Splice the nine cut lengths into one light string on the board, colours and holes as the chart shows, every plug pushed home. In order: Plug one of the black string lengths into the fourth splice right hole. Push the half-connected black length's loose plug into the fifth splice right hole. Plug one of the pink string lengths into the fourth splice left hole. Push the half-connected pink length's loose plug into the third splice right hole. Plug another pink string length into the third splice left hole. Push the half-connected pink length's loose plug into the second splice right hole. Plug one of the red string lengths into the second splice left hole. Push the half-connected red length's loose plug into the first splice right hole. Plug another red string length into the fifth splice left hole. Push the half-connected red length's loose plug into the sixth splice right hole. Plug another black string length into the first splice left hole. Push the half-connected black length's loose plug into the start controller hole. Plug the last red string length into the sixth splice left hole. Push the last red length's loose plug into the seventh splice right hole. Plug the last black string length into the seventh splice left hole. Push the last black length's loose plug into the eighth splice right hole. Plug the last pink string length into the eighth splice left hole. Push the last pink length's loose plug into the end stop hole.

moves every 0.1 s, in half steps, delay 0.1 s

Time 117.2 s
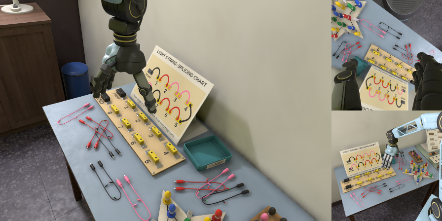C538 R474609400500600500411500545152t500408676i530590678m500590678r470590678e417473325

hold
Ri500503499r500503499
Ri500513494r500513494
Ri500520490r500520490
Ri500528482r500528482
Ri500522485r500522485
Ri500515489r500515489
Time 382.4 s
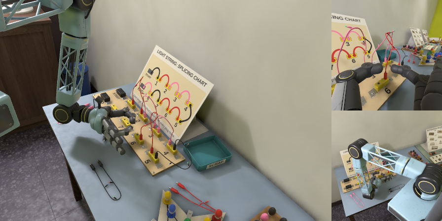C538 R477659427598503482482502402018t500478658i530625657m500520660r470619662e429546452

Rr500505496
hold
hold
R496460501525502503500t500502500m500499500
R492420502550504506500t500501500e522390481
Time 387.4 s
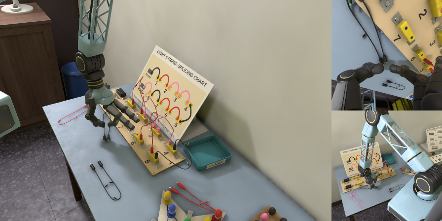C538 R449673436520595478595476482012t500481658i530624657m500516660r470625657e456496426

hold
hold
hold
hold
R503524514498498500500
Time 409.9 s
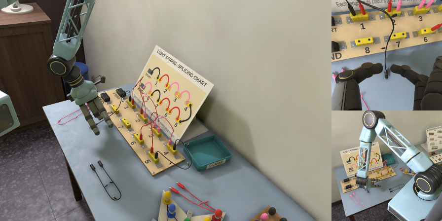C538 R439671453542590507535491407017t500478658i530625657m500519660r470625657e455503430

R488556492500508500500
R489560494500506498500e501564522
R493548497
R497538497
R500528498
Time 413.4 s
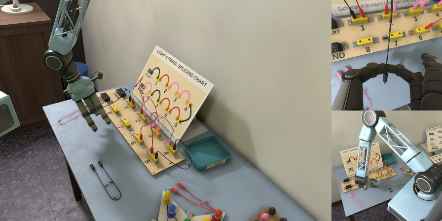C538 R437666452543590505531491405000t500489658i530598675m500506660r470597675e453499430

R517464562499508467500e430502544
R518462584499510457500t500517488i500498501m500474480e416514555
R524470591501510457500m500473480e416532557
R531482596503510456500e420550558
R532492600503508456500e422566558
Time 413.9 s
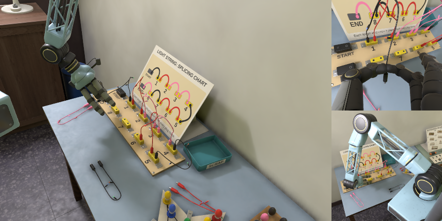C538 R444659471568573501519483403000t500489658i530595676m500506660r470595676e438502440

R530496604503506456500e423576553
R530496604503506456500e425586549
R532496600505506456500e424596545
R531498596504504454500e426604538
R524504585505502458500
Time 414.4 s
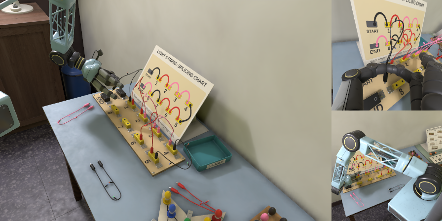C538 R453657498591542496505480402000t500489658i530594677m500506660r470595676e419522453

R521512567507502464500
R514524546504500472500
R508536527502498481500
R505528513502498489500
hold
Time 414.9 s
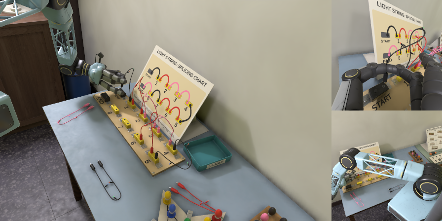C538 R458662511598519494498481402000t500489658i530594677m500506660r470595676e405548458

R500500500
hold
hold
hold
hold
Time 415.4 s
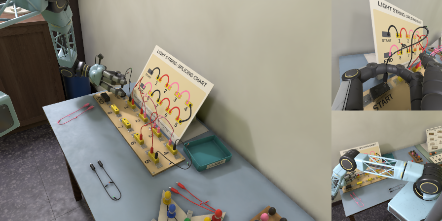C538 R458663512598518495498482402000t500489658i530594677m500506660r470595676e404551458

R500508498
R500516498
R500512498
hold
hold
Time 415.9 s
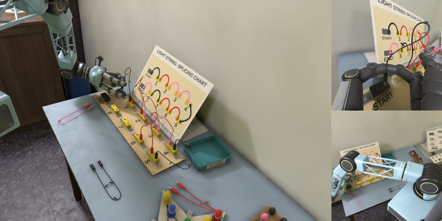C538 R458665511598518495498482402000t500489658i530594677m500506660r470595676e404553458

hold
hold
R505506497e508506498
R511512494e512510497
R509510494
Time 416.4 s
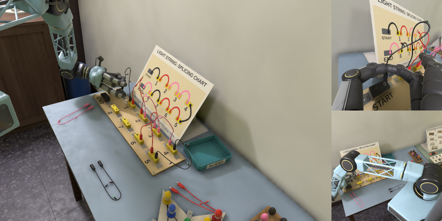C538 R459666511598518495498482402000t500489658i530594677m500506660r470595676e405553458

hold
hold
hold
hold
R500502500
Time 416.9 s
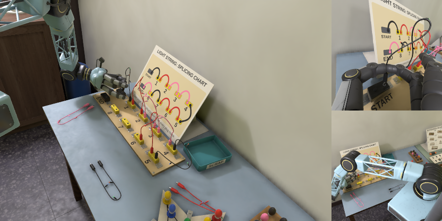C538 R459667510598518495498482402000t500489658i530594677m500506660r470595676e405554458

R500506500
R500508498
R500506498
R500504500
R502506500
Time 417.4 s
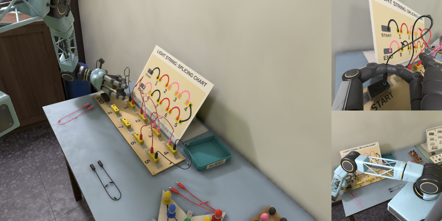C538 R459668510598518495498482402000t500490658i530594677m500505660r470595676e405555458

R503506497
R500500500
R498498500
hold
hold
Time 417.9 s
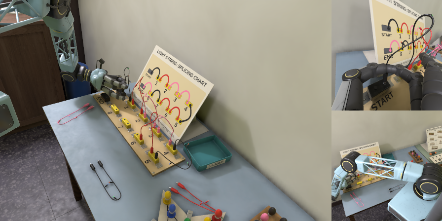C538 R459668510598518495498482402000t500490658i530594677m500505660r470595676e405556458

hold
hold
hold
R498500498
R493500497
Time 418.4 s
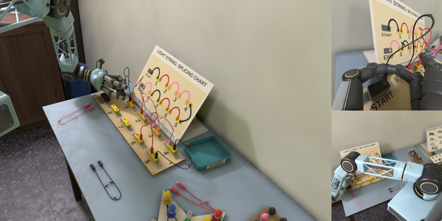C538 R459668510598518495498482402000t500490657i530594677m500505660r470595676e405556458

R489500496
R489500494
R489502494t500516490m500475482
R489504496t500514491i500502499m500478484r500501500
R489504496t500512493i500504498m500481488r500503499
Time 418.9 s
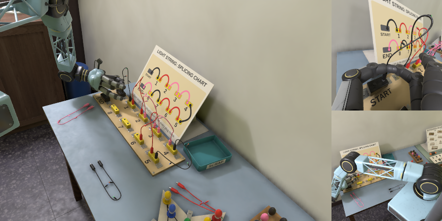C538 R456668509598518495498482402000t500490658i530594677m500506660r470595676e404555458

R491504496t500510494i500507497m500484490r500506497
R493508497t500507496i500508496m500488493r500507496
R498512498t500505497i500509495m500492495r500509495
R498512498t500503498i500510494m500494496r500510494
R500512500i500510493m500493496r500510494
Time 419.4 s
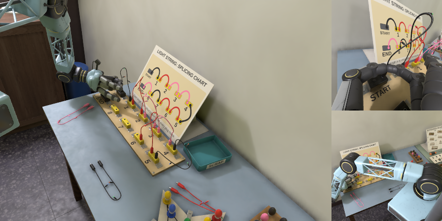C538 R455669509598517495498482402000t500490658i530604672m500507661r470604671e403556458

R500514500i500509494r500509494
R500516500i500507495m500493497r500507496
R502518498
R502520498
R502500502i500502499r500501499
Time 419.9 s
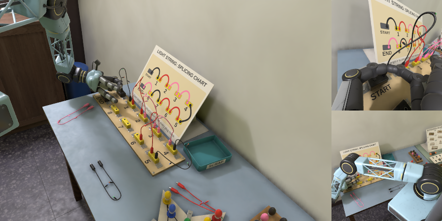C538 R454670509598517495498482402000t500490658i530615664m500508661r470616664e402557458

R500500502r500503498
hold
Rr500501499
Rr500500499
hold
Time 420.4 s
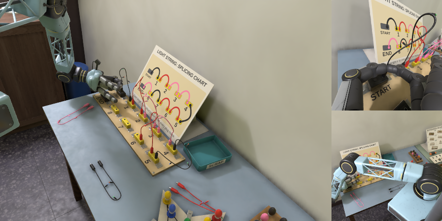C538 R454669509598518495498482402000t500489658i530617663m500507661r470618663e402556458

R502504498r500499500
R505502497
R508502498
R508502500
R506504501
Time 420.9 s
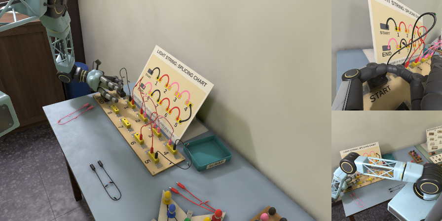C538 R455669509598518495498482402000t500489658i530617663m500507661r470617663e402555458

R504508501
R502512500
R502514500
R500516500
R500518498
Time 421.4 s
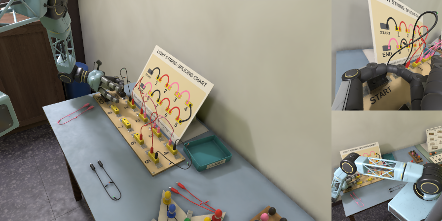C538 R456669509598517495498482402000t500489658i530617663m500508661r470617663e403556458

R500518498
R500500500
hold
hold
hold
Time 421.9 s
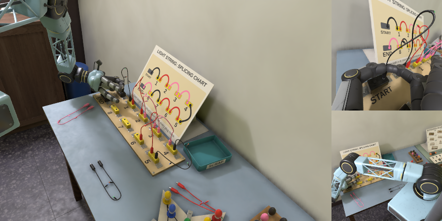C538 R456670509598518495498482402000t500488659i530617663m500508661r470617663e402556458

R500504498
hold
hold
R499502496
R500502492
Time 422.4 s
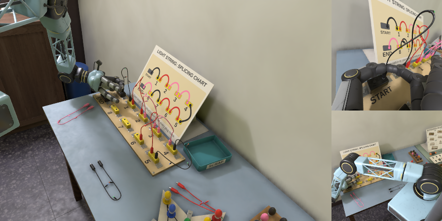C538 R456670509598517495498482402000t500488659i530617663m500508661r470617663e402556458

R500500490
R500500490
R500500492
R500500492
R500504492
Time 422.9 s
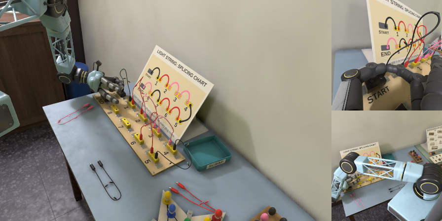C538 R456669507598518495498482402000t500487659i530617663m500507662r470617663e402555458

R501510496
R500514498
R500516498
R500500500500500500500
R500500498
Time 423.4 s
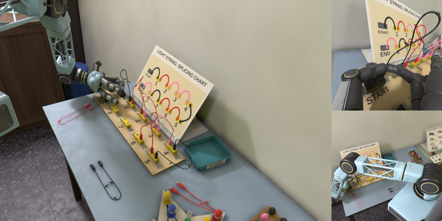C538 R456670507598517495498483402000t500488659i530617663m500508662r470617663e402555458

R500502498
R497504497498500500500
R498504498
hold
hold
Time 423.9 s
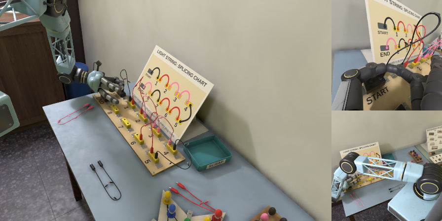C538 R456669507598517495498483402000t500488659i530617663m500508662r470617663e402555458

R497506497
R497510497
R498514498
R498516498
R498518498
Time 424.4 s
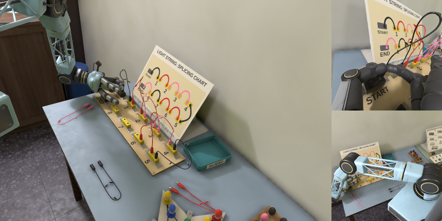C538 R456669507598517495498483401000t500488659i530617663m500508662r470617663e402555458

R500502500
hold
R500502498
hold
hold
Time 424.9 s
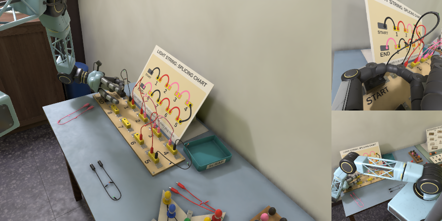C538 R456669507598517495498483402000t500488659i530617663m500508662r470617663e402555458

hold
R498492498
R498482498
R500476498
R500476500r500500501
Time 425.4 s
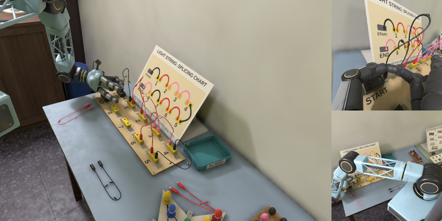C538 R456667506598517495498482402000t500488659i530617663m500507661r470617663e402553458

R500484500t500506497i500498501m500492495r500498502
Ri500497502m500491495r500495504
Rt500506496i500495504m500490494r500493505
Rt500507496i500493505r500493505
Rm500489493r500493505
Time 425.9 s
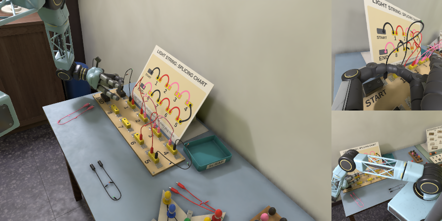C538 R456664506598517495498482402000t500488659i530612667m500507661r470611667e402549459

Rt500508495m500488492r500494504
Ri500496502m500487492r500495503
Ri500495503
R500500502t500506496m500491494r500498501
R498502511t500504497i500499500m500493496r500501499
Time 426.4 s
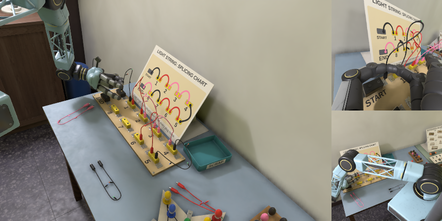C538 R456664506598517495498482402000t500489659i530605671m500507661r470605672e402549459

R496504519i500504497r500504497
R494508520i500506496r500506496
R495510515t500505497m500492495
R498506509i500502499r500502499
Rt500506496i500499501m500491494r500499501
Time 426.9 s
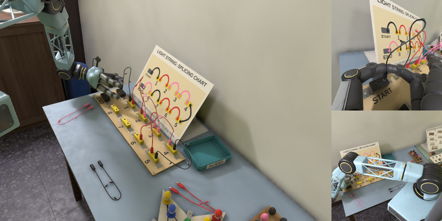C538 R455666511598517495498482402000t500488659i530609668m500507661r470610668e400553459

Ri500498502m500490494r500497502
Rt500507496i500496502r500496502
Rt500505497i500498501m500493496r500498501
Ri500502499r500502499
Ri500505497r500505497
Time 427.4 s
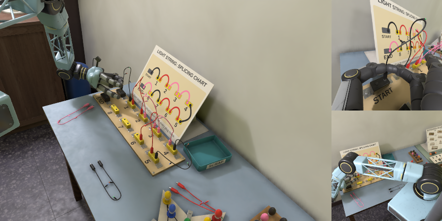C538 R455666511598517495498482402000t500488659i530606670m500507661r470606670e400553459

hold
R502500500i500501499m500492495r500501499
R504502499t500506497i500499501m500491495r500499501
R504504499t500506496i500497502m500490494r500497502
R504504499t500505497m500492495r500497502
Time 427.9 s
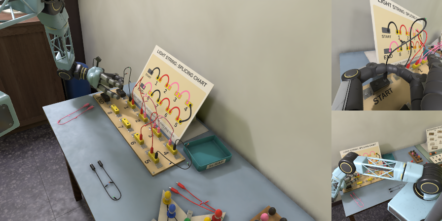C538 R455666511598517495498482402000t500488659i530610668m500507661r470610668e400553459

R504504499i500499500m500493496r500499500
R504504499i500502498r500502498
R503504497i500504497r500504497e510502498
R503504497
R504506499i500501500m500492495r500501500
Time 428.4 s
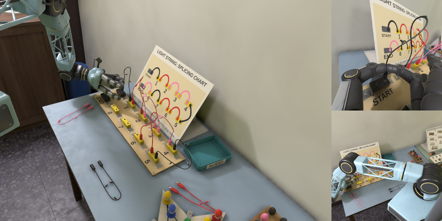C538 R456667510598517495498482402000t500488659i530610668m500507661r470610667e401554458

R502506500t500506496i500498501m500491494r500498502
R502504500i500496503r500496503
R504504499t500505497i500498501m500493496r500498501
R503504497i500501500r500501500
R503506497i500502498r500503498
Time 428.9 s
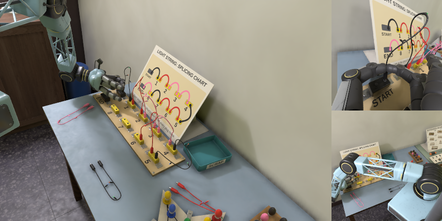C538 R457669510598517495498482402000t500488659i530609669m500507661r470608669e402556458

R504506499i500503498r500503498
R500498500i500503498r500503498
Ri500504498r500503497
Ri500503498r500503498
R500502500
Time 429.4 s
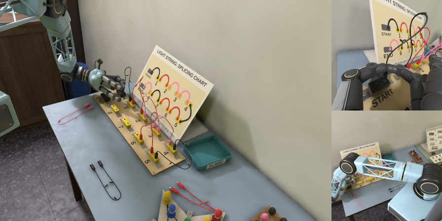C538 R457669510598517495498482402000t500488659i530614666m500507661r470613666e402556458

hold
hold
Ri500501499r500501499
R498500498
R493500495i500502499
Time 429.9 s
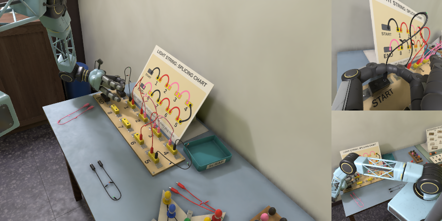C538 R457669510598517495498482402000t500488659i530615665m500507661r470615665e402556458

R489502494r500501499
R489502494m500492495
R490504494m500493496
R490506494i500501499
R493508495
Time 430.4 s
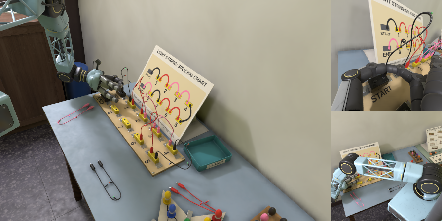C538 R455669509598517495498483402000t500488659i530617664m500507661r470616664e400555458

R495512497
R498514498i500499500m500492496
R500514498
R499514496t500506496i500498502m500491495r500499501
R499516496t500507495i500498502m500490494r500498502
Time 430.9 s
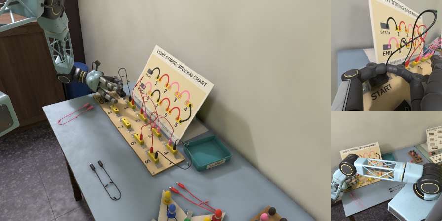C538 R454670509598517495498483402000t500488659i530616664m500507661r470616664e400557458

R498512498
R498516498t500508495i500499500m500488493r500497502
R498518498i500499500
R495520497t500509494i500498501m500487492r500498501
R500502502500500500500i500497502m500486492r500498501
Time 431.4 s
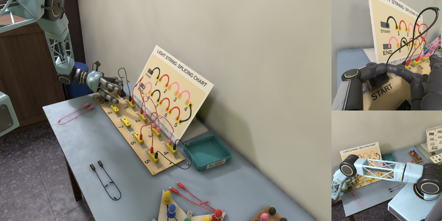C538 R455671509598517495498483401000t500488659i530614665m500507661r470613666e400558458

Rt500510494i500497502m500485491r500498502
R500502500t500510493i500497502r500498502
Rt500510493i500497502m500484490r500497502
Ri500497502m500483489r500499500
hold
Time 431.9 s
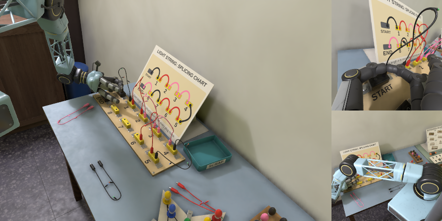C538 R455671509599516495498483401000t500488659i530610668m500507661r470609669e399558458

R500500500t500512492i500497502m500482488r500498501
hold
Ri500497502m500480487r500496503
Rt500513491r500497502
Rt500512491m500481487
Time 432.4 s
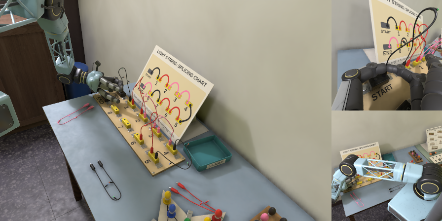C538 R455671509599516495498483401000t500488659i530606670m500507661r470607670e399558458

Rt500505494i500507496m500491492r500506496
Rt500495498i500515489m500505497r500515489
Rt500490500i500516489m500512499r500516489
Rt500489501i500513490m500513500r500513490
Rt500492500r500507494
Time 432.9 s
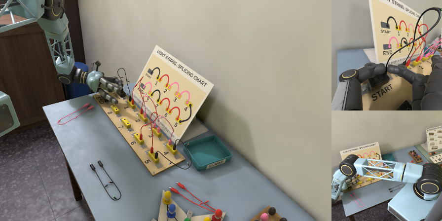C538 R455671509598517495498483401007t500483658i530620661m500514659r470620661e399558458

Rt500497500m500504501
hold
hold
Rm500499500
hold
